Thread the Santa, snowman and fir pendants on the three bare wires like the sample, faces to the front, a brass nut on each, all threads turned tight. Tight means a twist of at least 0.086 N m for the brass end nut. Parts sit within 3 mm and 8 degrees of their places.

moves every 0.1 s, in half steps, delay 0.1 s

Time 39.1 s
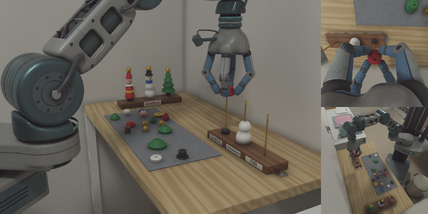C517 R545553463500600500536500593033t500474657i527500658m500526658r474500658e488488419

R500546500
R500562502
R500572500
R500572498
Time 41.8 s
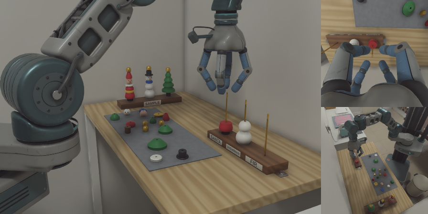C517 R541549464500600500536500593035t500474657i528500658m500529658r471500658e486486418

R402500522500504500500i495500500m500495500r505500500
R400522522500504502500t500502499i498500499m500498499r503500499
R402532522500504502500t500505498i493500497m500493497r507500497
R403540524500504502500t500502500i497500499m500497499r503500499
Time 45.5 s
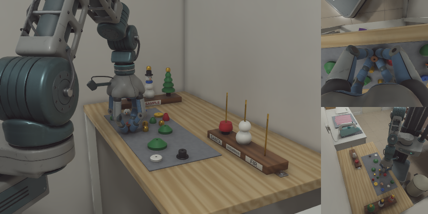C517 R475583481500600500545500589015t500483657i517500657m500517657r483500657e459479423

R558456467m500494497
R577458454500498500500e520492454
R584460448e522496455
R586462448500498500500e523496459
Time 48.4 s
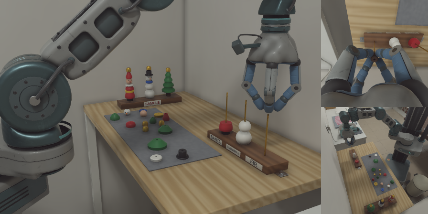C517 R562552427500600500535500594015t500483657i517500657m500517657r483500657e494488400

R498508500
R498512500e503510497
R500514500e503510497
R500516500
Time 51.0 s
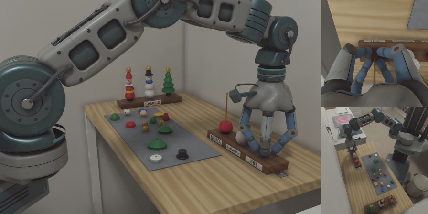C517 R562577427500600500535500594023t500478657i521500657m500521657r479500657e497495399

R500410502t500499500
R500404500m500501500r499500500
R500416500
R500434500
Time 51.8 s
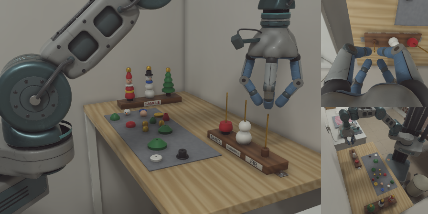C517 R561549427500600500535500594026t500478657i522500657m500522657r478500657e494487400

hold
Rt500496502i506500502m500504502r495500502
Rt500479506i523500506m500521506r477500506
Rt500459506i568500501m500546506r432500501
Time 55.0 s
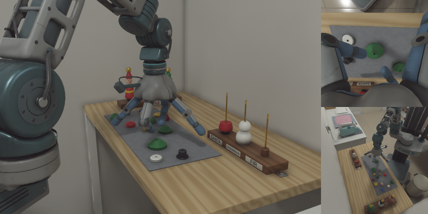C517 R497578454500600500535500594049t500466632i623500639m500534636r377500639e463475403

Rt500500499i501500499m500501501r499500499
R500502500t500502498i498500502m500499500r502500502
R502514500t500500499i502500498m500501500r498500499
R502528500t500502498i499500501m500497496r501500501
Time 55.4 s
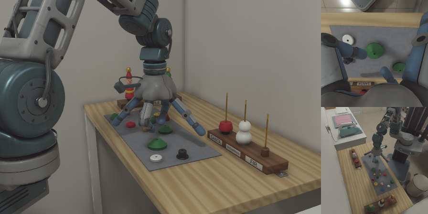C517 R497579454500600500535500594047t500467630i621500641m500533634r379500641e463475403

R502538500t500503497i497500503m500494494r503500503
R502542500t500499500i502500498m500502499r498500498
R500540500m500503498
R500536500
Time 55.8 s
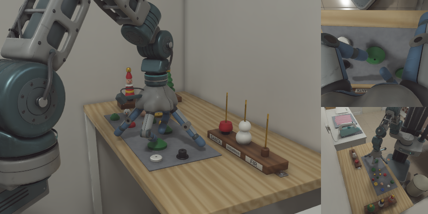C517 R497587454500600500535500594044t500468628i621500641m500531630r379500641e465477406

R500528500
R500518500
R500510500r499500499
Rr499500499
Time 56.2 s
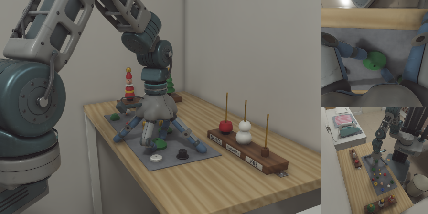C517 R497591454501600500535500594049t500466629i625500638m500534629r375500637e467479408

hold
Rm500495499r501500501
hold
hold
Rt500502499m500500499r502500502
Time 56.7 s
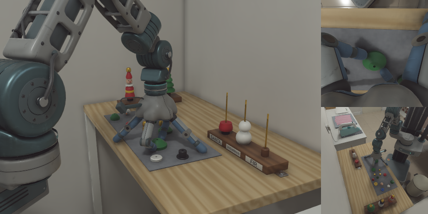C517 R497592454501600500535500594046t500466629i625500637m500531628r375500637e467479409

Rt500503498i497500503m500500499r504500503
Rt500505497i495500504m500498497r505500504
R502502500i495500505m500497498r506500505
R500498500
R500494500i493500506m500497499r504500504
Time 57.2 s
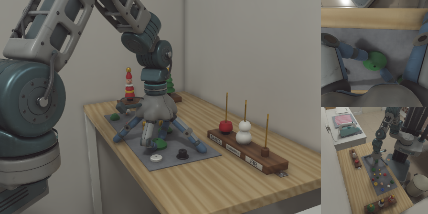C517 R497591454501600500535500594042t500469628i625500638m500531627r376500637e467479409

R500488500i495500504m500496498r505500504
R500476500t500503498i496500504m500495498r506500505
R500462500i494500505m500495497r507500505
R513450495t500504498i493500505m500494497r505500504
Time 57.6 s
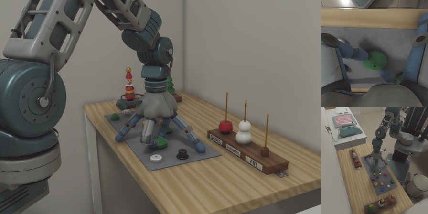C517 R497589454500600500535500594042t500469628i619500643m500531627r380500642e466478407

R535442485t500504497i496500503m500493496r505500504e499492469
R558438476t500505497i498500502r504500503
R573438470i496500503m500492495r505500504
R581440468m500491494r506500504
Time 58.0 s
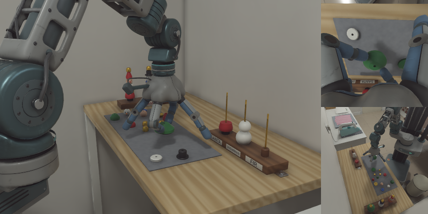C517 R504577451500600500535500594042t500470628i614500647m500531628r386500646e466476402

R583444467t500506496i499500501r507500504
R585446467i499500501m500490493r506500504
R586448466r506500503
R588452466t500507495i499500500m500489492r505500503
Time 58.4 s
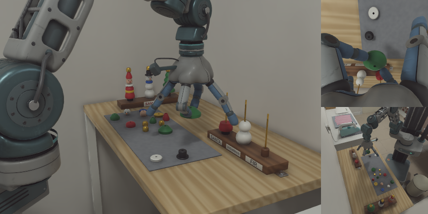C517 R521565444500600500535500594042t500470628i611500649m500531628r393500651e471476398

R588454464r505500503
R590458464
R592464465m500488491r504500502e553530506
R598474462e559538506
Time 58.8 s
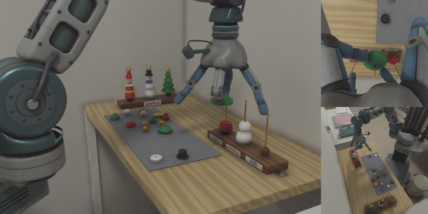C517 R539555436499600500535500594042t500470628i610500649m500530628r412500660e480478398

R599486459
R584508463
R553528481t500508494i499500501r492500497
R529534493
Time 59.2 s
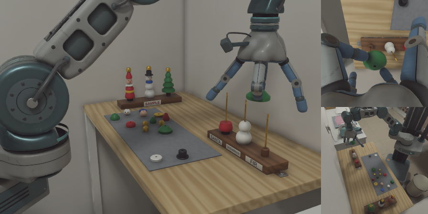C517 R558552428499600500536500593042t500470628i610500649m500530628r405500657e492486399

R514532499
R504520501
hold
R500502500
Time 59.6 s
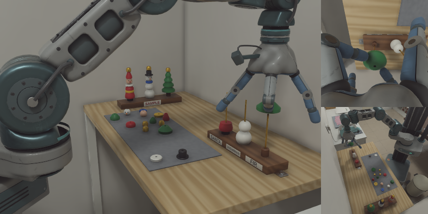C517 R562558427500600500535500594042t500470628i609500650m500530628r402500656e495490399

hold
hold
R500504500
R500506500
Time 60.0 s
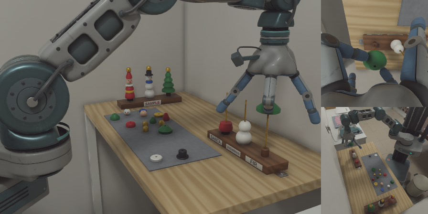C517 R562558427500600500535500594042t500470628i609500650m500530628r402500656e495489400

R500510500
R498512500
R498516500
R500520500
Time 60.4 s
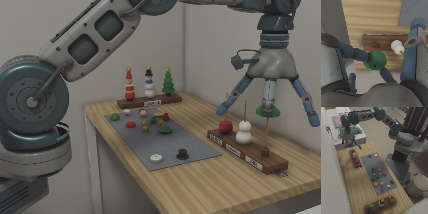C517 R562560427500600500535500594042t500470628i609500650m500530628r402500656e495490400

R500528500
R500536500
R500546500
R500556500
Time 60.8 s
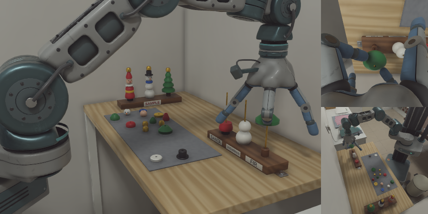C517 R562566427500600500535500594042t500470628i609500650m500530628r402500656e495491400

R500556500e508522498
R500548500
R500536500
R500526500t500506496m500491494
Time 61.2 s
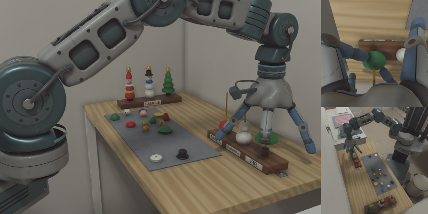C517 R562577427500600500535500594041t500470628i609500650m500530628r402500656e497495399

R500514500t500502499m500497498
Rt500499500m500501500
Rt500497501m500504500
Rt500496502m500504501
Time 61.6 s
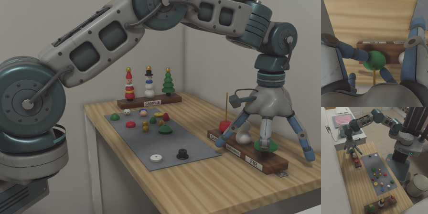C517 R562581427500600500535500594041t500470628i609500650m500530628r402500656e498496400

R500500500i505500496r490500495
Rt500499501i510500492r485500491
Ri510500492r485500491
Ri509500492r488500492
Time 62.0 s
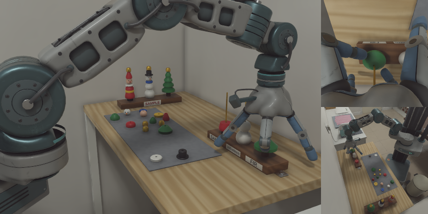C517 R562581427500600500535500594049t500466630i613500647m500534628r395500653e498496400

Ri506500495r489500491
Ri504500496
Rr494500495
Ri501500499r495500496
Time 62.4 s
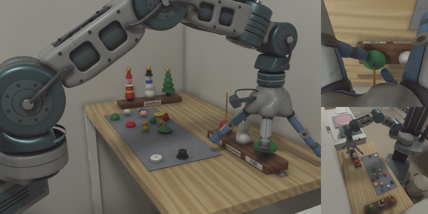C517 R562581427500600500535500594049t500466630i623500639m500534628r381500643e498496400

hold
R500488500
R500468500
R500440500r499500499
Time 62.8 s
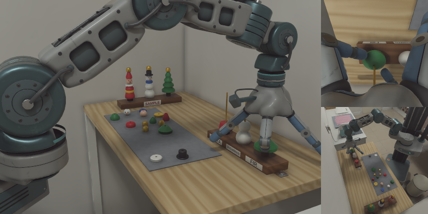C517 R562580427500600500535500594049t500466630i624500638m500534628r377500639e497496400

R500416500
R497402503t500501499m500498499
R488398511t500503498i498500502m500495497r502500502
R468416528498490500500t500501499i500500499m500498499r501500500e476476510
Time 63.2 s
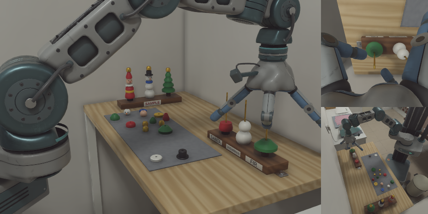C517 R562564427501600500535499594048t500466629i624500638m500534628r376500638e495490399

R443450551498480500500t500505497i498500502m500493496r502500502e462474513
R422482567500470502500t500502499i501500499m500498499r499500499
R417500574500466502500t500504497i498500502m500495497r502500502
R419508571500462502500t500499500i502500498m500502502r499500499
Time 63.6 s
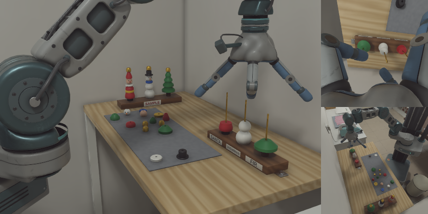C517 R551552437501600500523500597039t500470628i623500639m500528625r377500639e488484402

R422516569500462500500t500499500
R425520566500462500500t500499500i502500498r498500498
R429522563500462502500
R431524562500462502500
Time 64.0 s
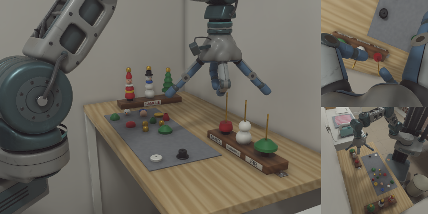C517 R535555452501600500496500600041t500469628i624500638m500529627r377500639e479480406

R433526562500462500500e477506524
R431530562500462500500
R429536563500462500500
R429544563500464502500
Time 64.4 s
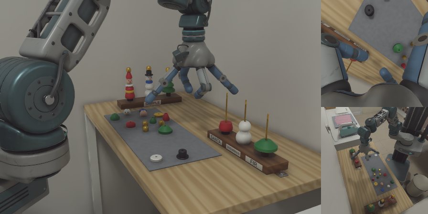C517 R520561465500600500468500595042t500469628i624500638m500530627r376500638e474481411

R432548560500466502500
R444550549500472500500
R458550537500480500500
R473544525502488500500
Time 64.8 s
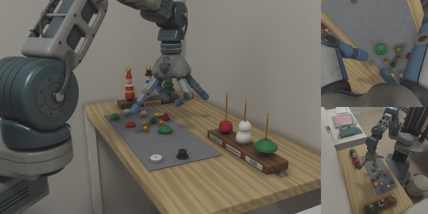C517 R507571477500600499446501584042t500469628i624500638m500530627r376500638e471482420

R486534512502494500500
R495522503
hold
hold
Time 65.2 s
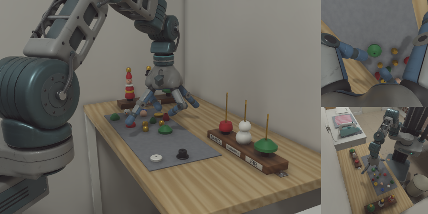C517 R503578481500600500441500581042t500469628i624500638m500530627r376500638e470485423

hold
hold
R500514500
R500530500
